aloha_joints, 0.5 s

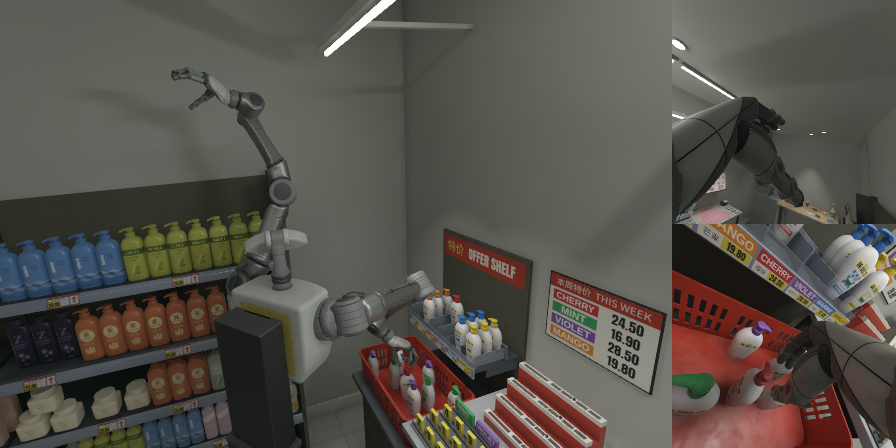R joints 82 32 -115 86 -115 84 -34, 564 -223 822, -5 -13 -99, 40 -91 9, 35, tips 14 25 134, 25 76 136, 7 76 135, -11 43 71. L joints 150 15 62 59 144 -56 70, 60 358 2043, -63 76 -17, 57 29 -77, 104, tips 9 10 133, 25 -112 135, 6 -113 135, -11 -113 131. Torso joints 801. Base. Camera -729 -760 1855, 81 54 -25, 54 -84 -7
[2.624, 0.259, 1.075, 1.023, 2.514, -0.980, 1.222, 1.00, 0.009, 0.010, 0.133, 0.025, -0.112, 0.135, 0.006, -0.113, 0.135, -0.011, -0.113, 0.131, 1.429, 0.564, -1.999, 1.494, -2.002, 1.459, -0.600, 0.34, 0.014, 0.025, 0.134, 0.025, 0.076, 0.136, 0.007, 0.076, 0.135, -0.011, 0.043, 0.071, 0.801, 0.000, 0.000, 0.000]

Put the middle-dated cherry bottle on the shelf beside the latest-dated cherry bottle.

[2.624, 0.259, 1.074, 1.024, 2.514, -0.978, 1.223, 1.00, 0.009, 0.010, 0.133, 0.025, -0.112, 0.135, 0.006, -0.113, 0.135, -0.011, -0.113, 0.131, 1.330, 0.542, -1.872, 1.223, -1.729, 1.611, -0.326, 0.34, 0.014, 0.024, 0.134, 0.025, 0.076, 0.136, 0.007, 0.077, 0.135, -0.011, 0.043, 0.071, 0.801, 0.000, 0.000, 0.000]
